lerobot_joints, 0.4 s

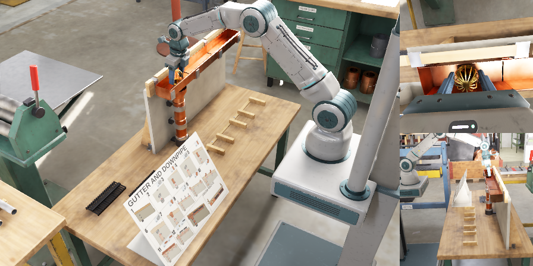R joints 5 45 0 71 1 55 -4, 719 -49 361, 16 0 -99, -1 -100 0, 56. Torso joints 605. Base. Camera -125 1073 1211, 42 -64 -64, -85 -52 -4
{"j1.pos": 4.6, "j2.pos": 44.6, "j3.pos": 0.2, "j4.pos": 71.0, "j5.pos": 0.7, "j6.pos": 55.5, "j7.pos": -4.2, "grip.pos": 51, "t1.pos": 604.7, "forward.pos": 0.0, "left.pos": 0.0, "turn_left.pos": 0.0}

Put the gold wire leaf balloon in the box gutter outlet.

{"j1.pos": 4.6, "j2.pos": 45.2, "j3.pos": 0.2, "j4.pos": 71.7, "j5.pos": 0.7, "j6.pos": 54.1, "j7.pos": -4.2, "grip.pos": 40, "t1.pos": 604.7, "forward.pos": -0.1, "left.pos": 0.0, "turn_left.pos": 0.0}
